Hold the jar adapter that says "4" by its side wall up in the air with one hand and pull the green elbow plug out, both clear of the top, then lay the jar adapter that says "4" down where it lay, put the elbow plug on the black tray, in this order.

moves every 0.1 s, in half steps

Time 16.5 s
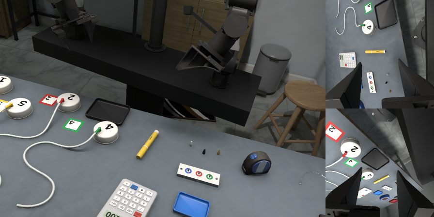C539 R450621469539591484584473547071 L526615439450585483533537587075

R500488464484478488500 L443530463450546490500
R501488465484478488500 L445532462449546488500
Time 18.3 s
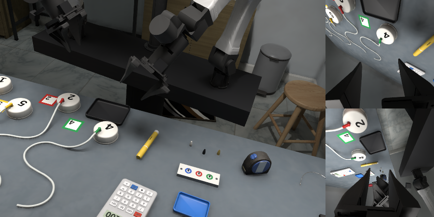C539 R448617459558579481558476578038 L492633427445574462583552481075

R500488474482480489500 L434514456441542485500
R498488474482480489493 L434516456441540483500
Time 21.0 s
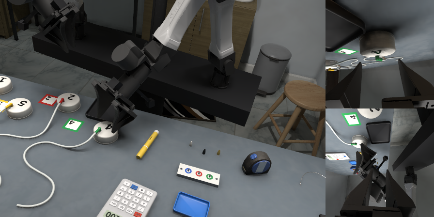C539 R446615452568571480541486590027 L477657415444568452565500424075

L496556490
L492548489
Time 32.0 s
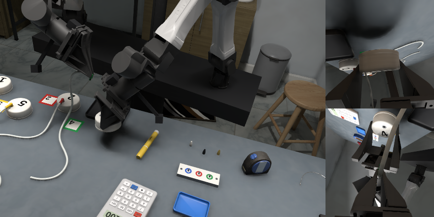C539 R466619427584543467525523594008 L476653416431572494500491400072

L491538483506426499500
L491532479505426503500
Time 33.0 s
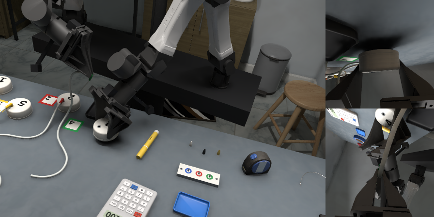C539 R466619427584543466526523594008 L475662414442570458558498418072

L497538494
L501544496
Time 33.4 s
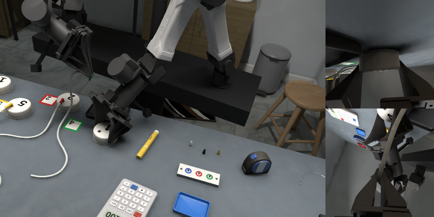C539 R466619427584543466526523594008 L475666413444568453564500423072

L500522500
hold
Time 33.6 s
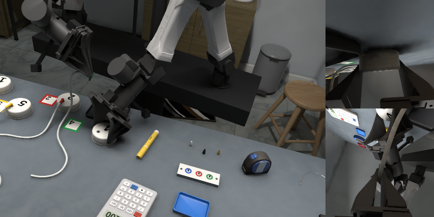C539 R466619427584543466526523594008 L474666413443567452564499423072

L507522507502498498500
L507522507
hold
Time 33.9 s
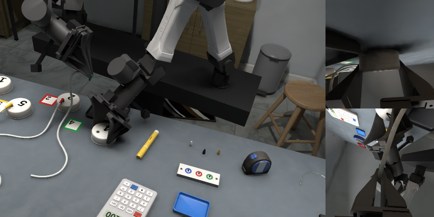C539 R466619427584543466526523594008 L474666412443567452564500424072

L508522509503498495510
hold
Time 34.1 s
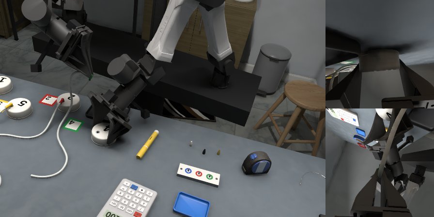C539 R466619427584543466526523594008 L474666412443567452564500424075

L507518507
L504496499506498497500
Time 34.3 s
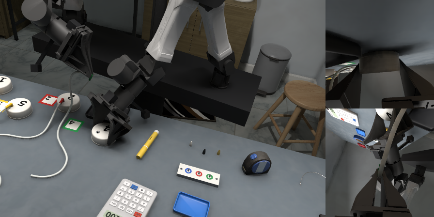C539 R466619427584543466526523594008 L474667413444567452565500424075

L501472492508500497500
L503454495509500494500
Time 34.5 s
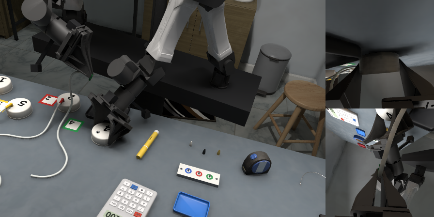C539 R466619427584543466526523594008 L475667413445569453565499424075

L502432498
L497398494502502500500
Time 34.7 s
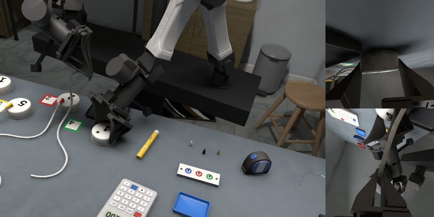C539 R466619427584543466526523594008 L475665413446571454565500424075

R494498511 L502378489499502504500
R500506522505502507500 L525378490497502505500
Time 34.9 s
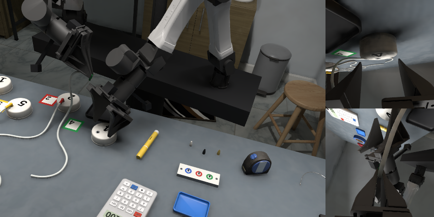C539 R466619427584543467526523594008 L475657412445569454564500424075

R506518539508500515500 L553384489497500505500
R508546562516504522500 L574382482493498509500
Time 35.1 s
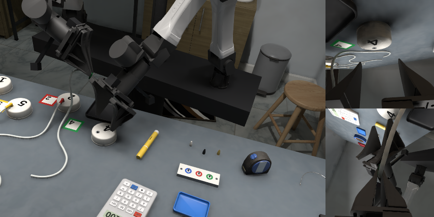C539 R466619428583544466526523594008 L477650411444568453565500424075

R509574582525504526500 L593390477491496509500
R512604587531504529500 L612420480495494505500
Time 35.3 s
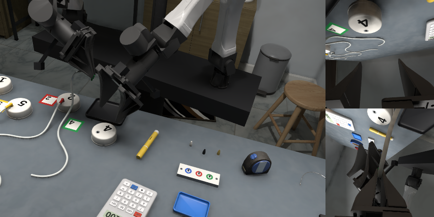C539 R467623433581550469524519595008 L482639408442563448567501425075

R506628576533506531500 L615452485498494500500
R502642552533508531500 L598476492502496498500
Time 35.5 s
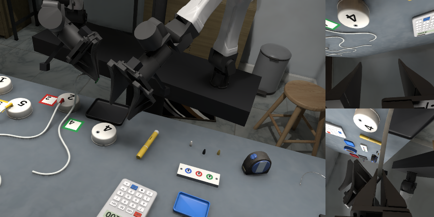C539 R469630438578556473523515596008 L489635406443561445569500428075

R499652535531508529500 L577490498502498498500
R500652524528506526500 L550498506
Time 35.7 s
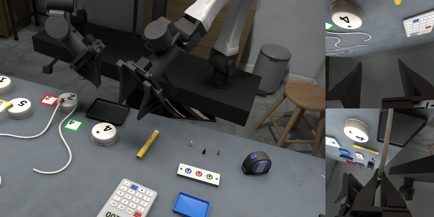C539 R469638441575562476523509597008 L494634405443561444570500429075

R497642521524506521500 L530502509
R495612521517504516500
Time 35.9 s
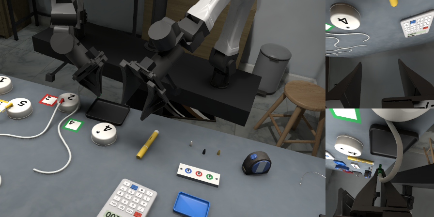C539 R469648443572567480524504597008 L496634405443561444570500429075

R492578515510504511500
R495550507
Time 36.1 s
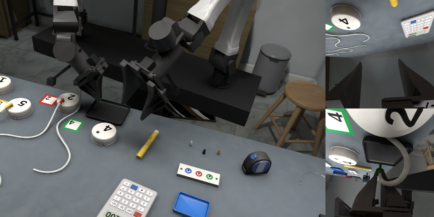C539 R469653444570569482524502597008 L496634405443561445570500428075

R496530503
hold
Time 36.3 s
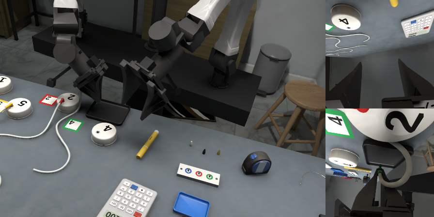C539 R469654444570569481524502597008 L496634405443561445570500428075

hold
hold
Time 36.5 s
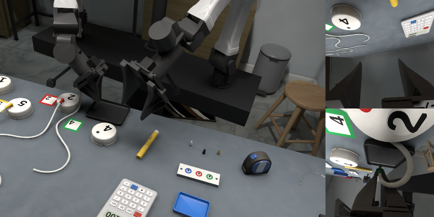C539 R469654443570569480524503597008 L496634405443561445570500428075

R505514491503508504500
R513512480503514506500
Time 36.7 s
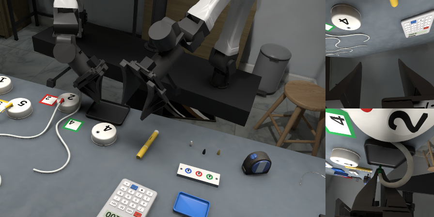C539 R469654443570569480524503597008 L496634405443561445570500428075

R529518479505516507500
R542526485508516509500
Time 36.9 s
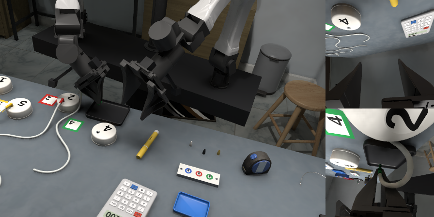C539 R470655443568570479527502596008 L496634405443561445570500428075

R542540499512512510500
R536552512512510510500
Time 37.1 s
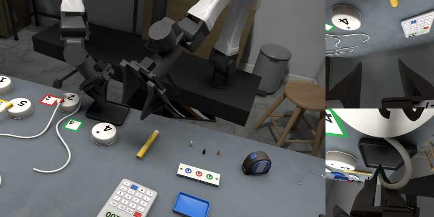C539 R474657443567572480528500596008 L496634405443561445570500428075

R523554517511508508500
R512552512509508507500
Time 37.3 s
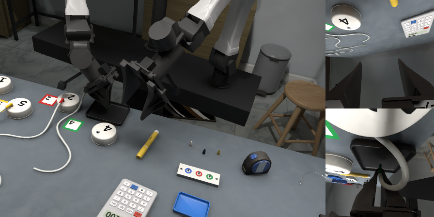C539 R476660444566573481529498596008 L496634405443561445570500428075

R506544509507506505500
R502536510
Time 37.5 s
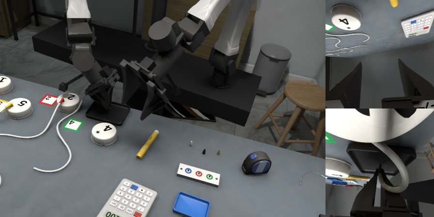C539 R477661444565573481530498595008 L496634405443561445570500428075

hold
R499524508
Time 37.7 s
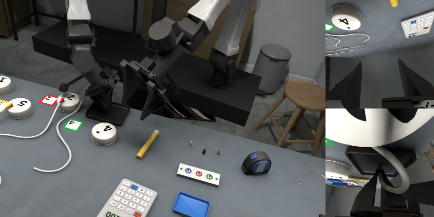C539 R477662444565573481531498595008 L496634405443561445570500428075

hold
hold
R498522511505502503519
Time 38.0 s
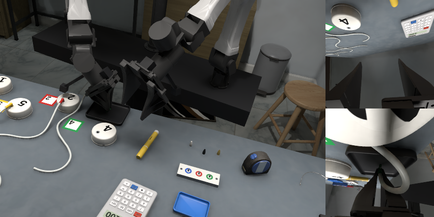C539 R477662444565573481531498595008 L496634405443561445570500428075

hold
hold
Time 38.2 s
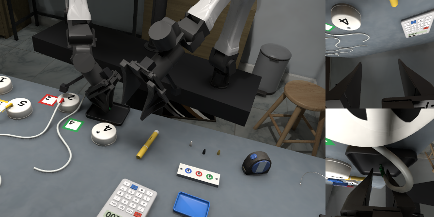C539 R477662444565573481531498595027 L496634405443561445570500428075

R498520511
R498516511
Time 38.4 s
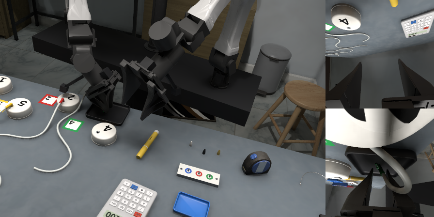C539 R477662444565573481531498595027 L496634405443561445570500428075

R497494509
R497468507504500501500
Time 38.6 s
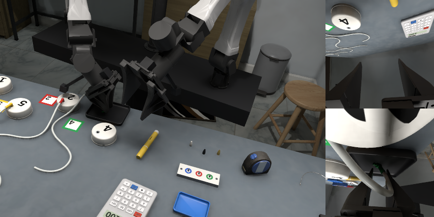C539 R477662444565573481531498595027 L496634405443561445570500428075

R495444505504500499500
R492416503503502495500
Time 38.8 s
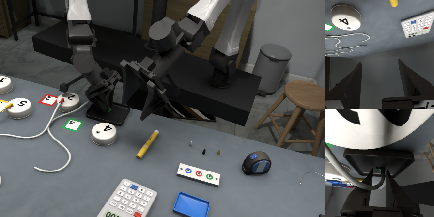C539 R476662446565574482531496595027 L496634405443561445570500428075

R489376492498506490500
R480348487494514485500
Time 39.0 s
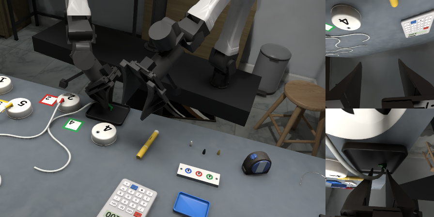C539 R476658446564574483531495595027 L496634405443561445570500428075

R459346495493522481500
R435358509495528479500
